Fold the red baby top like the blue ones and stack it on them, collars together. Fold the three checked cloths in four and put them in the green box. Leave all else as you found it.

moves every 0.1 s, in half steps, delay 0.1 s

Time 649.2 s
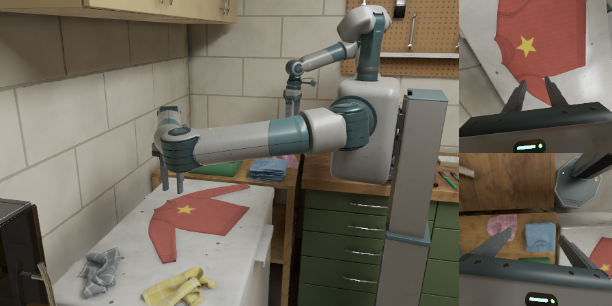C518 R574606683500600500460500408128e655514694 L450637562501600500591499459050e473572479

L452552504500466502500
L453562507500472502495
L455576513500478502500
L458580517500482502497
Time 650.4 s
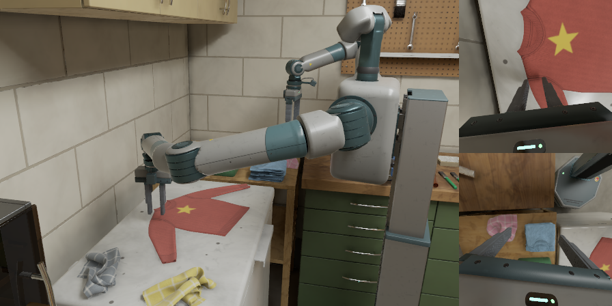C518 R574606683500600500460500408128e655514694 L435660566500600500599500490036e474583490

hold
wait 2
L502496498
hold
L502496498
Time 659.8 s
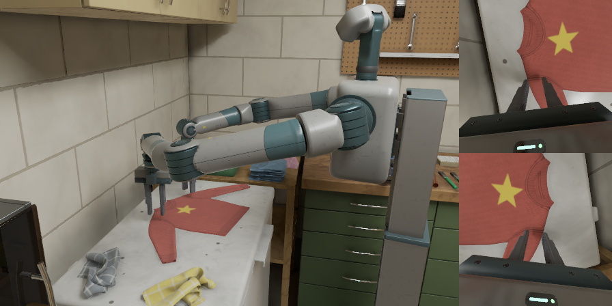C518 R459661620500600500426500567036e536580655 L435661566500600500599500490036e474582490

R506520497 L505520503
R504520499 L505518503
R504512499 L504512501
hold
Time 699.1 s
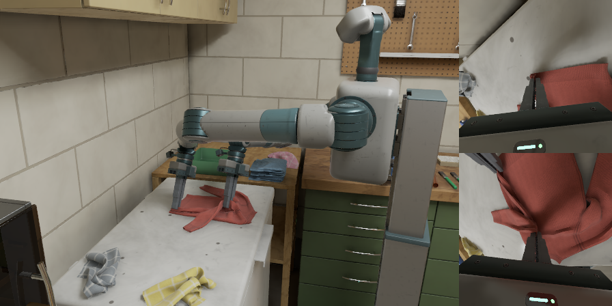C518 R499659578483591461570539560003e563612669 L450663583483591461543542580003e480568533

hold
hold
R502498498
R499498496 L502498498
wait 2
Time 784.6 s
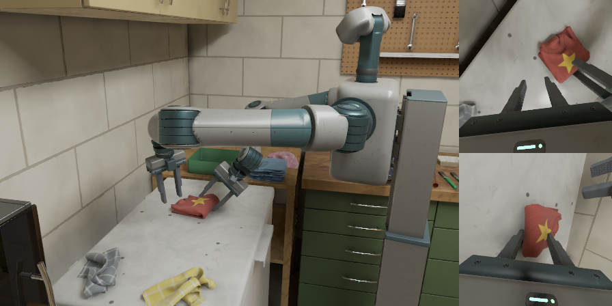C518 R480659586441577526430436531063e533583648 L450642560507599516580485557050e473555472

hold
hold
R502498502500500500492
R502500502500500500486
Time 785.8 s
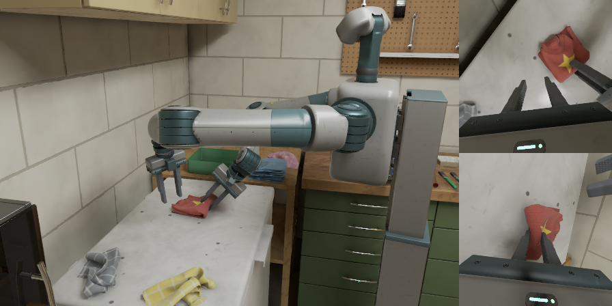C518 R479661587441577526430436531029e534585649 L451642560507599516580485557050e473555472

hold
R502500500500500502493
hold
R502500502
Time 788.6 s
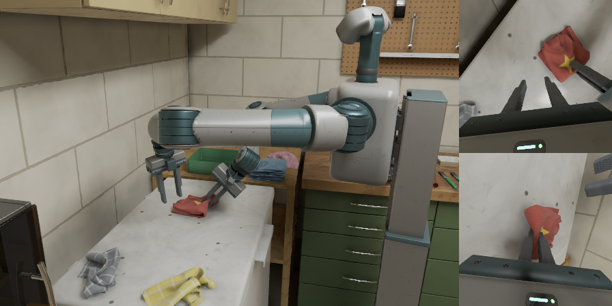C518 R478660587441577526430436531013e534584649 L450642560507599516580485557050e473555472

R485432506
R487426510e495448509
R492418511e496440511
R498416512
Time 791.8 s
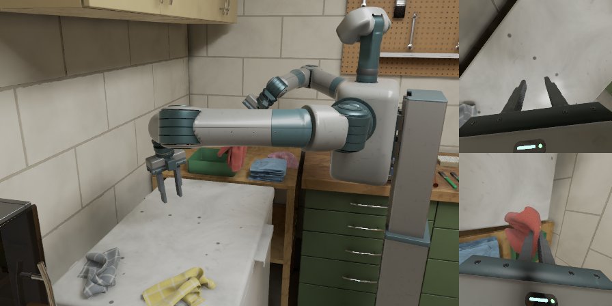C518 R508605649439577519427436523013e597549704 L451642561507599516580485557050e473555472

R545498566500496500500e606506520
R545498566
R545498566502496500500
R545496566
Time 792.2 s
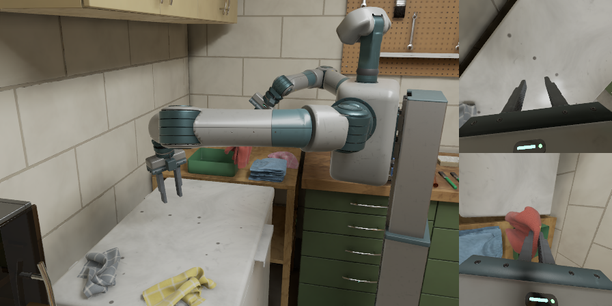C518 R516605661438577518426436522013e616551707 L451642561507599515580485557050e473555472

R545498566500496500500
R545498566
R545498566500496500500
R545498566
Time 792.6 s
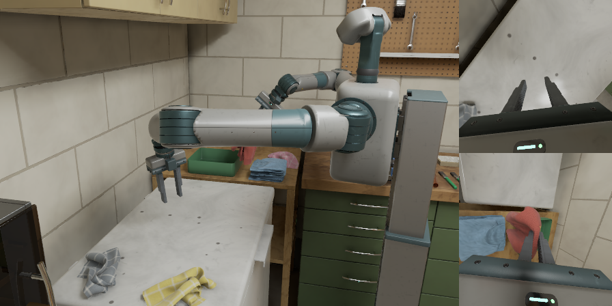C518 R523605672438577517426436521013e633554708 L451642561507599515580485557050e473555472

R542496560
R537498555502498502500
R531498544
R523498533500498500500
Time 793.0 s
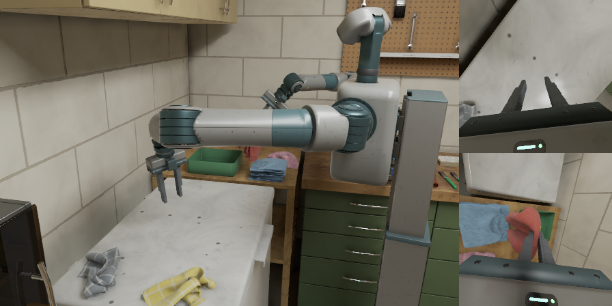C518 R530605683438577516426436519013e648557706 L451642561507599515580485557050e473555472

R515496520500498500500
hold
hold
hold
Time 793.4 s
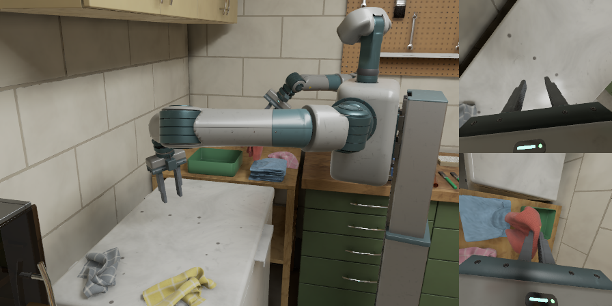C518 R532605686438577515426436519013e654558705 L451642561507599515580485557050e473555472

hold
hold
R501496494
hold
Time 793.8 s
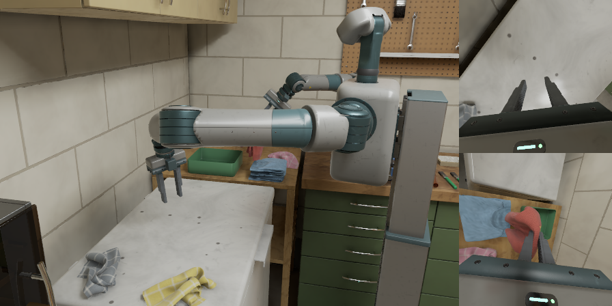C518 R532605686438577516426436519013e654558705 L451642561507599515580485557050e473555472

hold
hold
hold
R501498496
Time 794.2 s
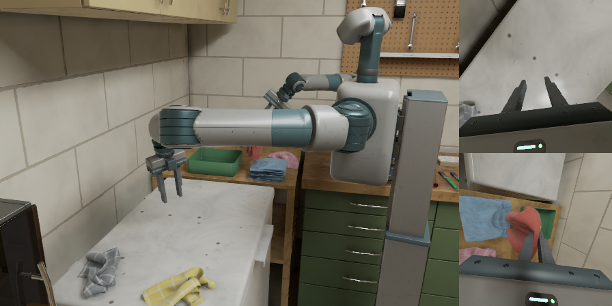C518 R532605686438577516426436519013e654558705 L451642561507599515580485557050e473555472

hold
hold
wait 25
R500496498499500496500
R500498498498500490500
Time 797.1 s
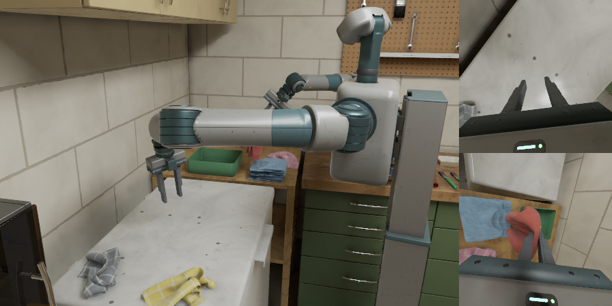C518 R532605686438577515426436519013e654558705 L451642561507599515580485557050e473555472

R498498498497500482500
R496498499495498479500
R494500499494498473500e437472510
R494500501493500469500
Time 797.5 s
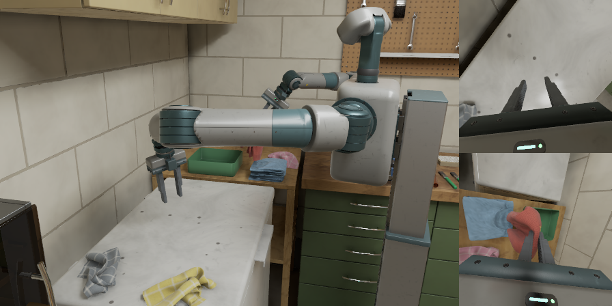C518 R531605686444582514421442520013e649557706 L451642561507599515580485557050e473555472

R494500501493500467500
R494500501493500467500
R494500499493500467500
R494500499493500467500
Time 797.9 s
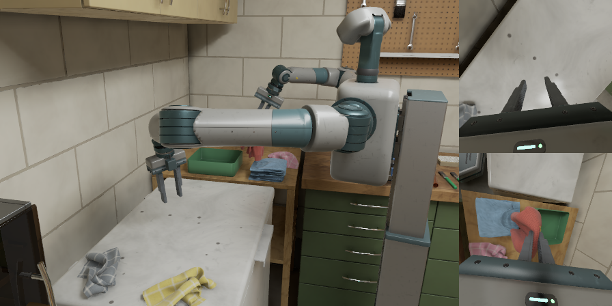C518 R530606687460591509412458522013e638552708 L451642561507599515581485557050e473555472

R494500499493500467500
R494500501493500467500
R494498501493500467500
R494498501493500467500
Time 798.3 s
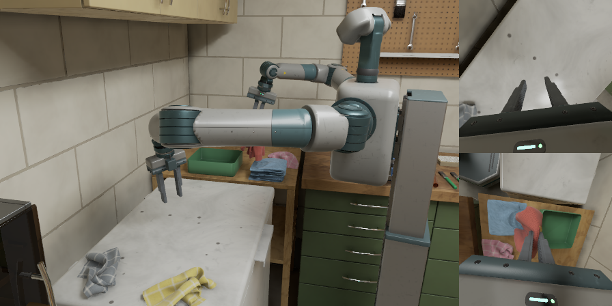C518 R529606687478597505405477523013e625548708 L451642561507599515581485557050e473555472

R494500499493500467500
R494500499495500466500
R494500499495500466500
R494500501493498467500
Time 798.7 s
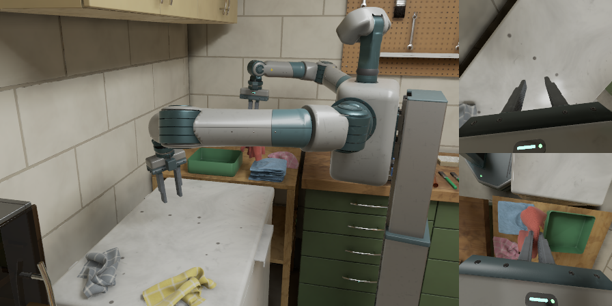C518 R527607688497600500403497524013e613545706 L451642561507599515581485557050e473555472

R496500501493500469500
R496500501493500471500
R496498499496500476500
R498498498497500482500
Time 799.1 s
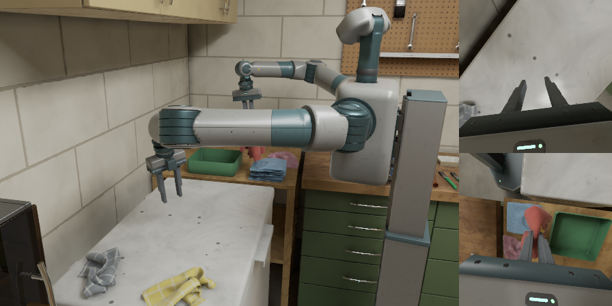C518 R526607688515599496404516524013e600544704 L451642561507599515581485557050e473555472

R500498498498500490500
R502498498499500494500
hold
hold
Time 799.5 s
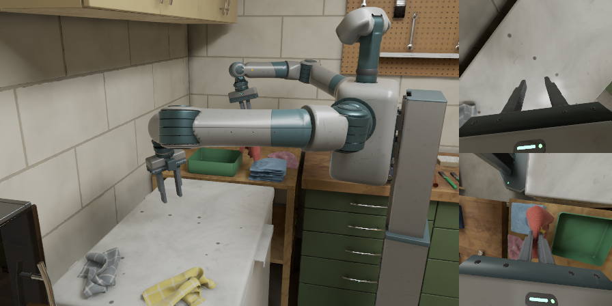C518 R526607688523597494406524523013e595544702 L451642561507599515580485557050e473555472

hold
hold
hold
hold
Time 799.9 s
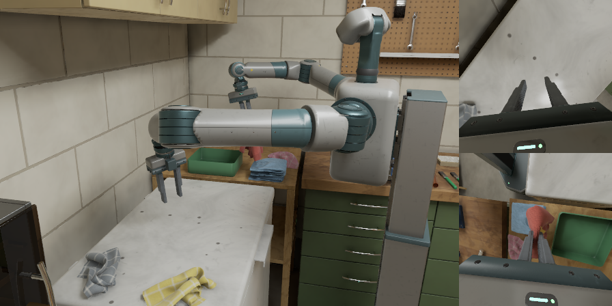C518 R526607688524597494406524523013e595544702 L451642561507599515580485557050e473555472

hold
hold
hold
hold
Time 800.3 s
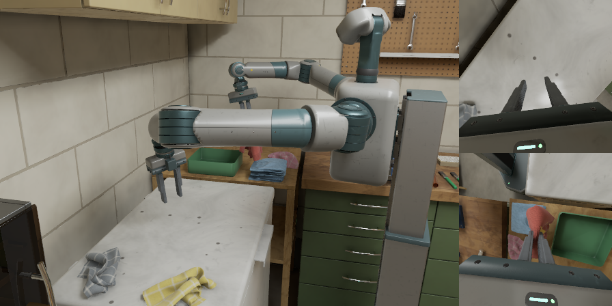C518 R525607688524597494406524523013e595544702 L451642561507599515580485557050e473555472

hold
hold
hold
hold
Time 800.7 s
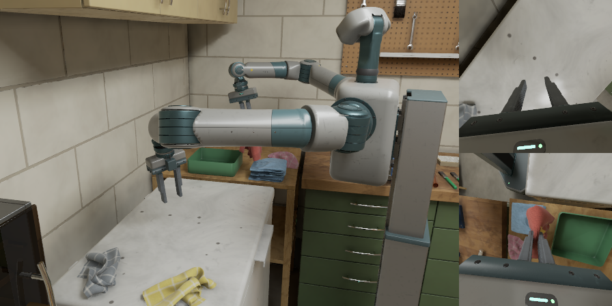C518 R525607688524597494406524523013e595544702 L451642561507599515580485557050e473555472

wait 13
L513492504504496497497
L524484510509492494500
L541474518515488490495
L554466524518486487491
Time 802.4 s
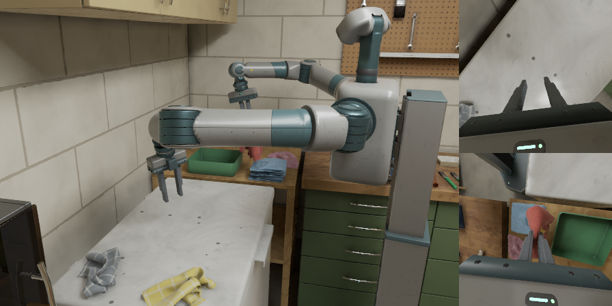C518 R525607688524597494406524523013e595544702 L452641562508598517579483559047e473555471

L570460532522482484500
L577454539525480482495
L580454542527478482500
L582456546529478481494
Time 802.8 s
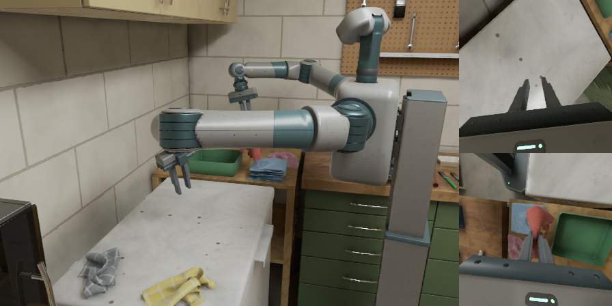C518 R526607688524597494406524523013e595544702 L462635567513595530571470563033e474555465

L580460548529478481500e508510472
L581464550529478479495
L579468550529478479500
L581472552529478479496
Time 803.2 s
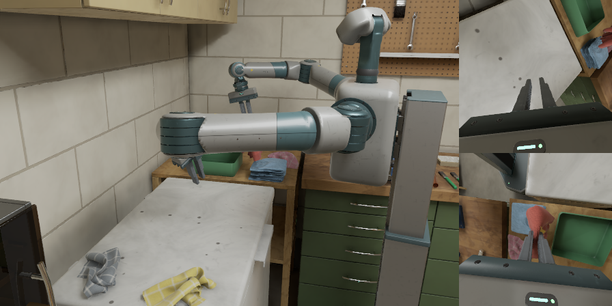C518 R526607688524597494406524523013e595544702 L475629575518587547559452566022e476556460

L581476554527482482500
L582478556524486484500
L582480560522490486500
Re489502498 L585484562520492487495e491516532
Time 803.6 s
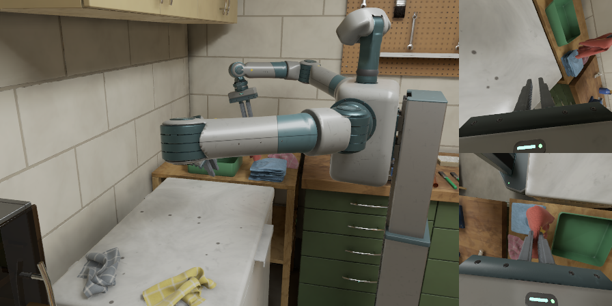C518 R526607688524597494406524523013e595544702 L489625584521576562545437563018e476560458

L589484563520492489500
L591486565520492489500
L593486566520492489500
L592486569520494489496
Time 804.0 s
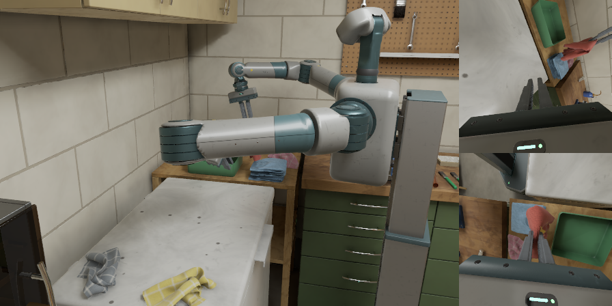C518 R525607688524597494406524523013e595544702 L503622595522567571537427557013e475562464

L590486571520494489500
L588488571522494488500e499594561
L584488574522492488500e506606566
L581488574522492488500
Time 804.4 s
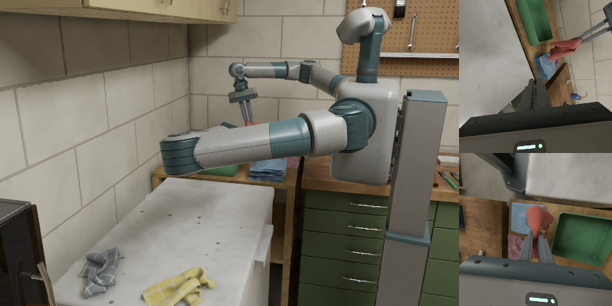C518 R526607688524597494406524523013e595544702 L518620607524557579530419550007e473574475

L573490578520492489500
L565492579520492489492e530618576
L557492582520492489500e536610577
L550494583520492489500e542604574
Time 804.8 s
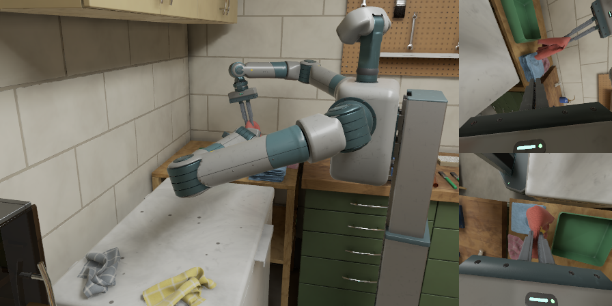C518 R526607688524597494406524523013e595544702 L531619621524546586523412541000e477594487

L540496587520492489500e546594574
L532498588518492487500e546584572
L527498593518494487500e546572574
L523500594516496487500e556576574
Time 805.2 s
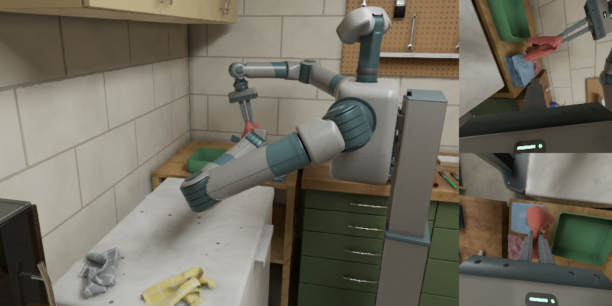C518 R526607688524597494406524523013e595544702 L538618636523534591515406532000e484610500

L521502592515496490500e562576571
L515504585513496492500
L511502571511496494500e553554554
L506502554509498494500e547546541
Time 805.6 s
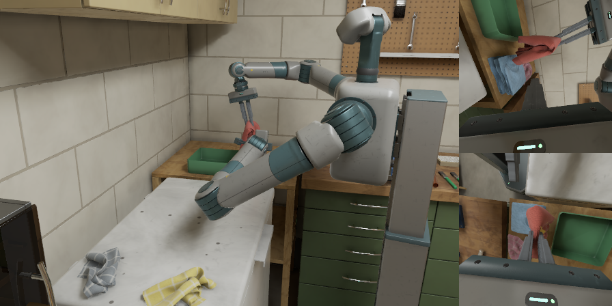C518 R526607688524597494406524523013e594544702 L542619652523525594507403524000e493622513

L505500530e534532523
L502500512e518518511
L502496500502498500500e507504503
Le500500502
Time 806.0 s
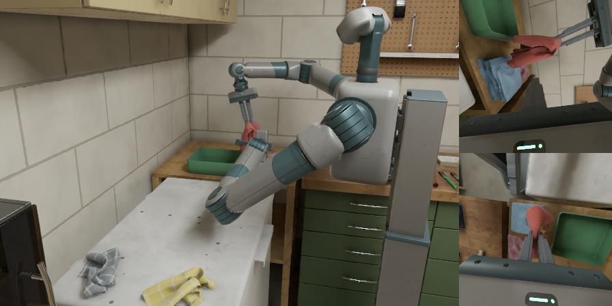C518 R526607688524597494406524523013e594544702 L543619659523521595505402520000e499628518

hold
hold
hold
L502498498
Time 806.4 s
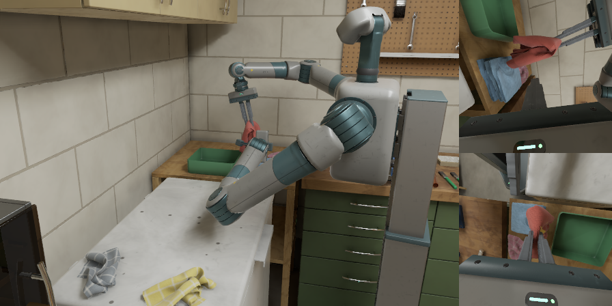C518 R526607688524597494406524523013e594544702 L542619659522521595505402520000e500628518

hold
L503498508
L507500521
R502498498500500500500 L513500543
R502498498500500502500 L516500560
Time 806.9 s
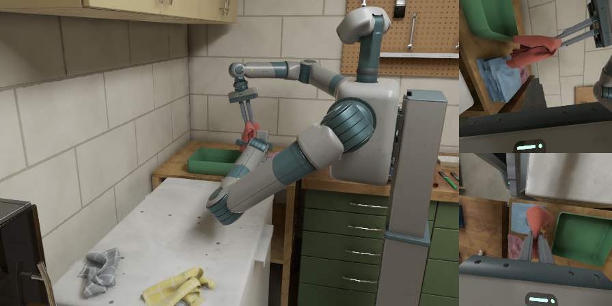C518 R526607688524597494406524523013e594544702 L543620660522521595505402520000e500628519

L518500574e517484572
R504496497501500504500 L519498582
L519500584
R501496496501498504500 L517498580500500500500
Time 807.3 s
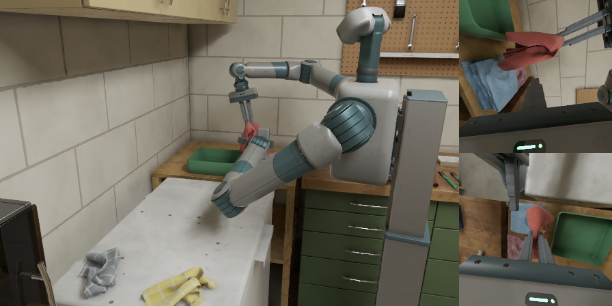C518 R526607688522597495405523523013e595544702 L545620672522521595505402520000e503626530

L514498575e521472570
R501496496500500502500 L511498567
R502498498500500502500 L509498559
R502498498501500504500 L508500551
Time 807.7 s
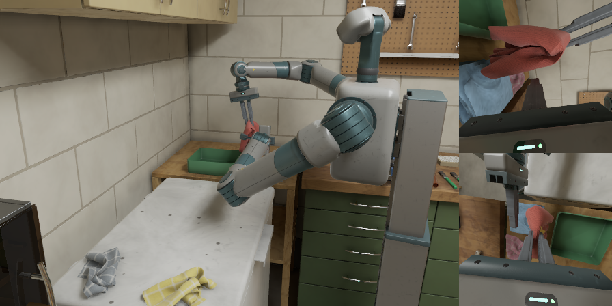C518 R526607688520598495405521523013e596544703 L548620686523520595505402520000e508623542

L506498540
R503496495501500504500 L505498530
R503496495501500506500 L501498520500500500500
R503496495502500512500 L498496512
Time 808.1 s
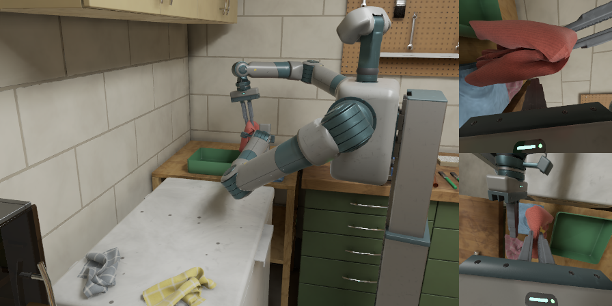C518 R526607688518598495404519523013e598544703 L549621694523521595505402520000e511620549

R509496494504500515500 L491496506
R515494494505500519500 L486496502e485476506
R521494493505500521500 L480496503
R523494492504500524500 L474494502
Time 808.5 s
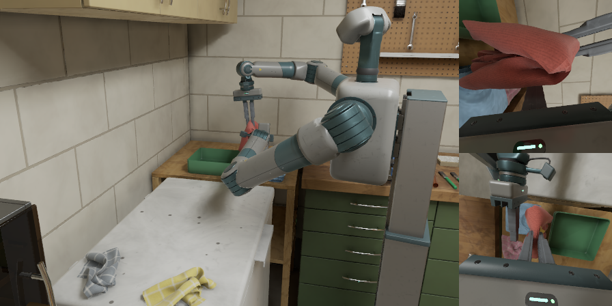C518 R527607688510599498403510523013e604544705 L548620697523521595504402520000e510618551

R527494492504500524500 L474496502
R529494491504500524500 L476496500
R529494491505500521500 L480496501
R529496491505500521500 L486498500
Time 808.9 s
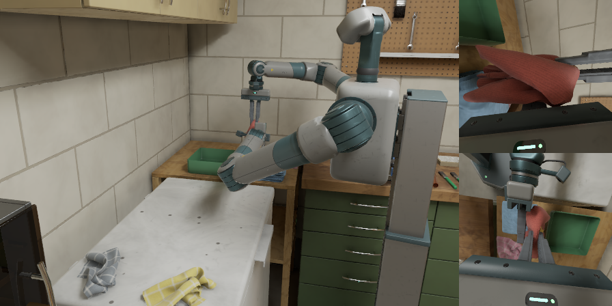C518 R531607687496600500403496523013e616546707 L543620697523521595504402520000e507614551

R529498491505500521500 L490500500
R531500489503500522500 L492502499
R533502489503500522500 L494504499
R537504488505498519500 L494506499
